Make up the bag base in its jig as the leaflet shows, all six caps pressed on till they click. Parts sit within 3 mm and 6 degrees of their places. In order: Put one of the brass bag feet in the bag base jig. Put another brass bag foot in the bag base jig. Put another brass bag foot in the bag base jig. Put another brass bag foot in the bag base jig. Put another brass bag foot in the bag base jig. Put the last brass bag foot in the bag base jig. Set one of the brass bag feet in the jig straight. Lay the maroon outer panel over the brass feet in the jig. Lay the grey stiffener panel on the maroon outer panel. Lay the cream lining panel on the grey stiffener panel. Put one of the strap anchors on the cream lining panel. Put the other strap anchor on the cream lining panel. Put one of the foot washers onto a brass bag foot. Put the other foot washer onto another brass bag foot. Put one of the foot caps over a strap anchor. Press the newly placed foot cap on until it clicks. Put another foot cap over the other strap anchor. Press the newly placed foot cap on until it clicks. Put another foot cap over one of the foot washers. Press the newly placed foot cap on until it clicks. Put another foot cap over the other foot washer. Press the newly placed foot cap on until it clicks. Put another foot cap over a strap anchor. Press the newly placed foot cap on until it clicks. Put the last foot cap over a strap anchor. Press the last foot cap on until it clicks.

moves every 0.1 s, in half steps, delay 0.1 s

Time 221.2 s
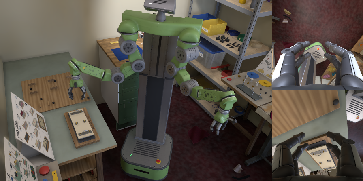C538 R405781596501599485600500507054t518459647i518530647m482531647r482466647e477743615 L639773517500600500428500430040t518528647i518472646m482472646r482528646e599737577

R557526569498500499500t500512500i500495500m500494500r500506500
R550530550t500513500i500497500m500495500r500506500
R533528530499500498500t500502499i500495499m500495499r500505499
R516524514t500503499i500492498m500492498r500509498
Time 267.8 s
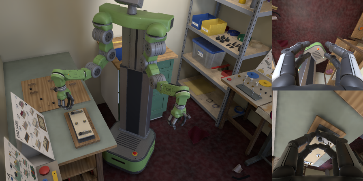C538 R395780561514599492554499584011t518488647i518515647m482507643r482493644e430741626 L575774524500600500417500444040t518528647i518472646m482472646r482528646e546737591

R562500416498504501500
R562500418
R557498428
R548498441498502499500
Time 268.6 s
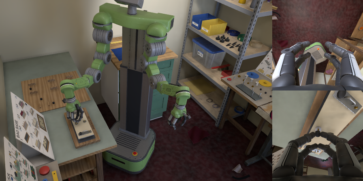C538 R415781535514599491556499583011t518488647i518515647m482507643r482493644e432742609 L576774524500600500417500444040t518528647i518472646m482472646r482528646e546737591

hold
R499500502498500501500
hold
R501504504
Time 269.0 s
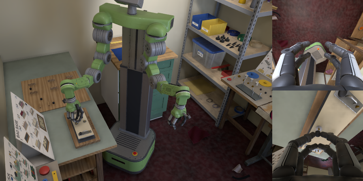C538 R415781534514599490556500583011t518488647i518515647m482507643r482493644e432742609 L575774524500600500417500444040t518528647i518472646m482472646r482528646e546737591

R504510505
R504516505
R501516504
R501514502
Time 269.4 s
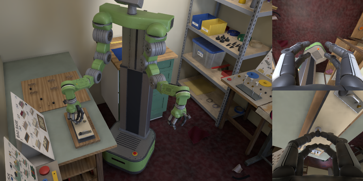C538 R415784535514599490556500583011t518488647i518515647m482507643r482493644e433743610 L576774524500600500417500444040t518528647i518472646m482472646r482528646e546737591

R501512502
R499510502
R499510504t500507498i500488495
R501508504
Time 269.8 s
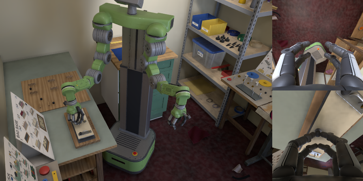C538 R415786535514599490556500583011t518488647i518515647m482507643r482493644e433745610 L575774524500600500417500444040t518528647i518472646m482472646r482528646e546737591

R501506502
R498502501t500504499i500494498m500499500r500501500
Rt500500499i500501500m500499500r500501500
Rt500499499i500501500m500501500r500499500
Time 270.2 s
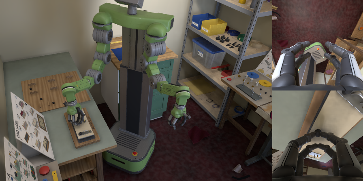C538 R415787535514599490556500583012t518487647i518515647m482507644r482493644e433745611 L576774524500600500417500444040t518528647i518472646m482472646r482528646e546737591

Rt500499499i500502500m500502500r500498500
Rt500498500i500502500m500503500r500497500
Rt500497500i500503500m500503500r500497500
Rt500494500i500504500m500507501r500492501
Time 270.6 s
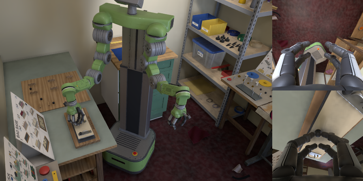C538 R415788535514599490556500583016t518485647i518518647m482509644r482491644e433745611 L576774524500600500417500444040t518528647i518472646m482472646r482528646e546737591

Ri500502500m500508502r500491502
Rt500497500m500507502r500492502
Rm500505502
Rr500497501
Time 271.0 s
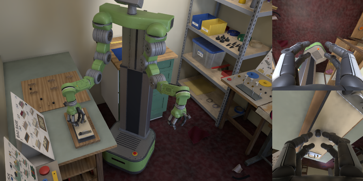C538 R415787535514599490556500583024t518480647i518520647m482517646r482482646e433745611 L576774524500600500417500444040t518528647i518472646m482472646r482528646e546737591

Rm500502501
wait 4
R499500504
hold
R499498502
hold
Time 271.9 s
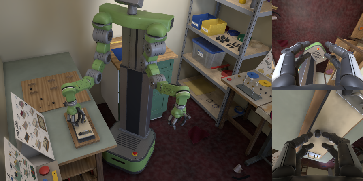C538 R415788535514599490556500583024t518480647i518520647m482519647r482480646e433745611 L576774524500600500417500444040t518528647i518472646m482472646r482528646e546737591

hold
R499484502
R499470504t500503500i500497500m500497500r500503500
R499476504t500505500i500494500m500495500r500505500
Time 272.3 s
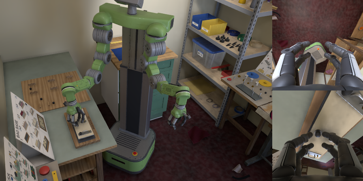C538 R415786535514599490556500583024t518480647i518520647m482520647r482480646e433745611 L575774524500600500417500444040t518528647i518472646m482472646r482528646e546737591

Rt500505500m500495500
Rt500505500i500494500m500495500r500505500
Rt500505500i500494500m500495500r500505500
Rt500505500i500494500m500495500r500505500
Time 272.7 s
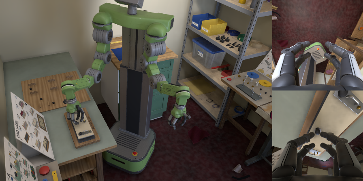C538 R415784535514599490556500583013t518485647i518514647m482515647r482485647e433744610 L576774524500600500417500444040t518528647i518472646m482472646r482528646e546737591

Rt500505500i500494500m500495500r500505500
R501498502t500505500i500494500m500494500r500505500
Rt500505500i500495500m500494500r500505500
Rt500502500i500498500m500497500r500503500
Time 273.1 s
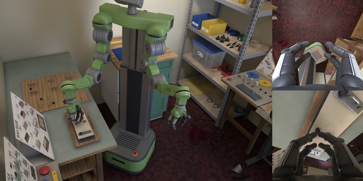C538 R415784535514599490556500583000t518492647i518508647m482509647r482491647e433744610 L575774524500600500417500444040t518528647i518472646m482472646r482528646e546737591

R501500502t500502499i500495498m500497499r500503499
R501508502t500503499m500496498r500504498
R499514502i500495498
R499518502
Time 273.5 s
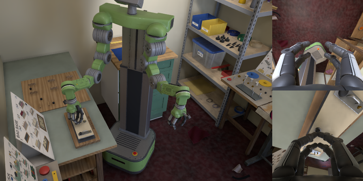C538 R415784535514599490556500583000t518493647i518506647m482506647r482493647e433744610 L576774524500600500417500444040t518528647i518472646m482472646r482528646e546737591

R499524502r500503499
R499526502
hold
R498516501
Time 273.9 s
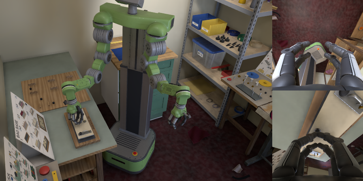C538 R415785535513599490556501583000t518493647i518505645m482506647r482493647e433745610 L576773525500600499417499444040t518528647i518472646m482472646r482528646e546737591

R498506501
R499496502
R499490502m500497499
R499490502t500499499i500500499m500501499r500499499
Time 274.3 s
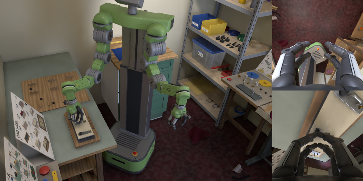C538 R415785535513599491556500583000t518493647i518506647m482506647r482493647e433744610 L576774524500600500417500444040t518528647i518472646m482472646r482528646e546737590

R501492504498500499500t500492500i500508500m500508500r500492500
R502496506t500488500i500513500m500513500r500488500
Rt500489500i500513500m500512500r500489500
Rr500493500
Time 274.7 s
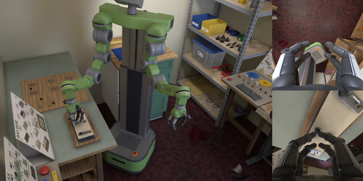C538 R415784535514598490556501583010t518486647i518512647m482512647r482487646e433744611 L576774524500600500417500444040t518528647i518472646m482472646r482528646e546737591

hold
hold
R501502502
R501516502
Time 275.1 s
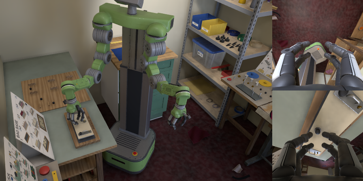C538 R415784535514598490556500583024t518480647i518520646m482520646r482480646e433744610 L575774524500600500417500444040t518528647i518472646m482472646r482528646e546737591

R502528501
R500522500
hold
hold
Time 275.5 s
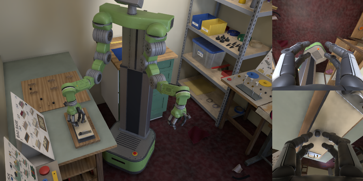C538 R415788535514598490556500583024t518480647i518520646m482520646r482480646e433746611 L576774524500600500417500444040t518528647i518472646m482472646r482528646e546737591

R501500504t500503500i500498500m500498500r500503500
Rt500506500i500495500m500495500r500505500
hold
Rt500504500i500495500m500495500r500504500
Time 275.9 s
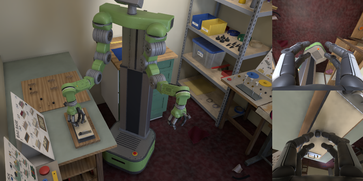C538 R415788535514598490556501583017t518484647i518517647m482517646r482483647e433746611 L576774524500600500417500444040t518528647i518472646m482472646r482528646e546737591

Rt500502499i500497499m500498499r500503499
Rt500502499m500498499
Rt500503499i500497499r500502499
R499494502m500499500
R499490502
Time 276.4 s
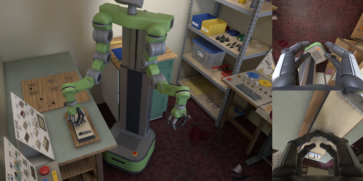C538 R415788535514598490556500583013t518486646i518515646m482513646r482487646e433746611 L575774524500600500417500444040t518528647i518472646m482472646r482528646e546737591

R501490502
R501494502
hold
hold
Rt500501500i500499500
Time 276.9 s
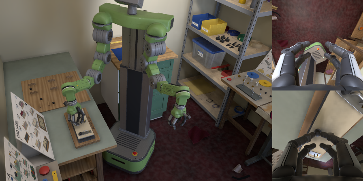C538 R415787535514598490556500583014t518486647i518516647m482513646r482487645e433745611 L575774524500600500417500444040t518528647i518472646m482472646r482528646e546737591

Rt500501500i500501500
Rt500499500m500501500r500499500
Rt500498500i500502500m500502500r500498500
Rt500497500i500502500m500503500r500497500
Rt500495500i500504500m500504500r500495500
Ri500503500m500505501r500495501
Rt500497500
hold
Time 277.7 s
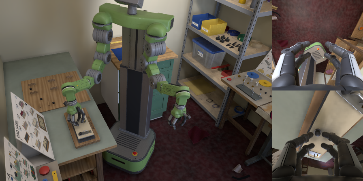C538 R415787535514598490556500583023t518481647i518520647m482518646r482482646e433745611 L576774524500600500417500444040t518528647i518472646m482472646r482528646e546737591

hold
R499494502m500501500r500499500
R499484502
R491476513500498500500t500499500m500501500r500499500
R477474529500496500500m500501500r500499500
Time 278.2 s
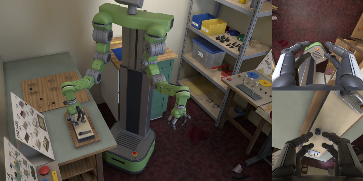C538 R415785535514598490556501583024t518480647i518520647m482520647r482480646e433745611 L575774524500600500417500444040t518528647i518472646m482472646r482528646e546737591

R457478547500494500500
R442484566500492500500
R431490578502490499500
R428492583502488499500
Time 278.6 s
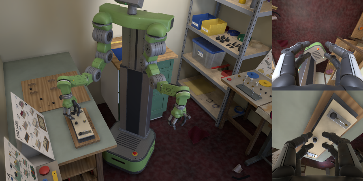C538 R405781546514598490552501585025t518479647i518520647m482520647r482480646e431743616 L576774524500600500417500444040t518528647i518472646m482472646r482528646e546737591

R426496583502488499500
R426498583502488499500
R426500583502488499500
R426500583501488502500
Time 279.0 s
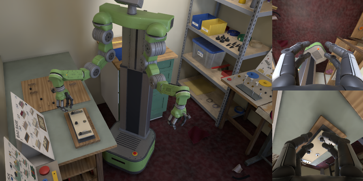C538 R390780563516598492544501590025t518479647i518520647m482520647r482480646e428741624 L575774524500600500417500444040t518528647i518472646m482472646r482528646e546737591

R426502583501488502500
R426504583502488501500
R426510583502488499500
R427516581500488500500
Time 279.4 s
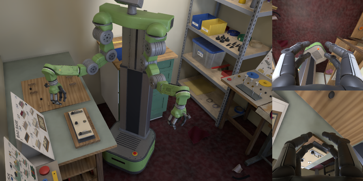C538 R374781581516598493536501593025t518479647i518520647m482520647r482480646e424737630 L575774524500600500417500444040t518528647i518472646m482472646r482528646e546737591

R434522575501488502500
R445526563501490502500
R461528546502494501500
R478524525
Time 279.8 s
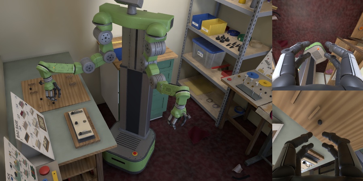C538 R361786595517598494529501596025t518479647i518520647m482520647r482480646e419736633 L575773524500600500417500444040t518528647i518472646m482472646r482528646e546737591

R491516511
Re505486503
R502500501
hold
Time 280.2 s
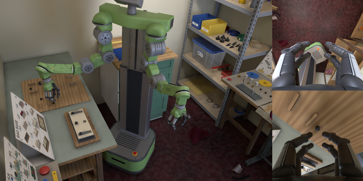C538 R359789597517598495529500596025t518479647i518520647m482520647r482480646e417737634 L575773524500600500417500444040t518528647i518472646m482472646r482528646e546737591

hold
hold
R500510500498498501500
R502520499
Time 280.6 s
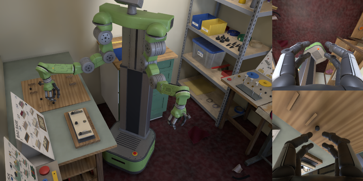C538 R359789597517598495528500596025t518479647i518520647m482520647r482480646e418736634 L575773524500600500417500444040t518528647i518472646m482472646r482528646e546737591

R502526501
R502528501
R502528501
R501524502
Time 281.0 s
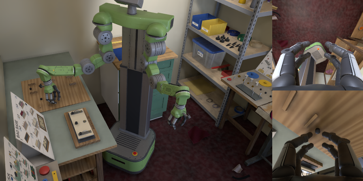C538 R360795597517598495528501596025t518479647i518520647m482520647r482480646e418739634 L575773524500600500417500444040t518528647i518472646m482472646r482528646e546737591

R501516502
R501508502
hold
hold
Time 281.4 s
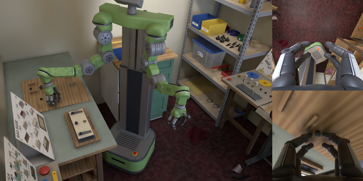C538 R360798597517598495528501596025t518479647i518520647m482520647r482480646e418741634 L575773524500600500417500444040t518528647i518472646m482472646r482528646e546737591

Rt500503500i500497500m500497500r500502500
Rt500506500i500495500m500495500r500508500
Ri500495500m500495500r500510500
Rt500506500i500495500m500495500r500505500
Rt500505500i500495500m500495500r500504500
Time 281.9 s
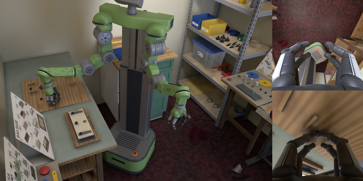C538 R360798597517598494528501596015t518485647i518516647m482516647r482487647e418741634 L575773524500600500417500444040t518528647i518472646m482472646r482528646e546737591

Rt500502499i500498499m500499499
Rt500504498i500493497m500495498r500506498
Rt500507496i500489495m500492496r500509496
Rt500507497
Rt500507497i500489496m500494498r500506498
